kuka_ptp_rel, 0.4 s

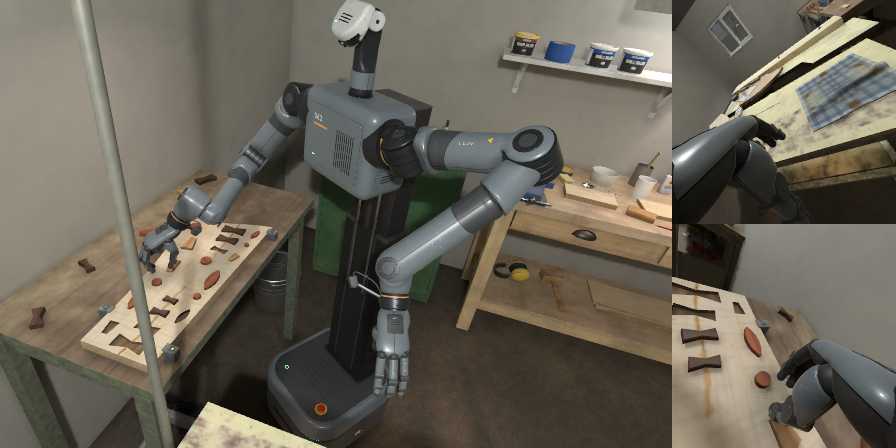R joints 12 36 -39 103 2 -70 66, 556 -206 908, 0 1 -100, 96 -29 0, 32, tips 17 23 123, 26 72 125, 6 71 125, -13 40 66. L joints 62 120 -103 134 -147 53 -67, 323 456 984, 1 0 -100, -60 -80 0, 96, tips 17 13 122, 29 -106 123, 6 -107 125, -18 -107 121. Torso joints 795. Base. Camera 832 808 1725, -57 -62 -54, -77 63 11

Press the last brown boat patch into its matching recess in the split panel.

R: PTP_REL {A1 -4.06, A2 -1.91, A3 8.06, A4 -1.75, A5 -5.01, A6 -10.50, A7 13.43}
R: GRIP(32.5)
L: PTP_REL {A1 0.01, A2 -0.23, A3 0.00, A4 -0.28, A5 0.13, A6 -0.06, A7 -0.08}
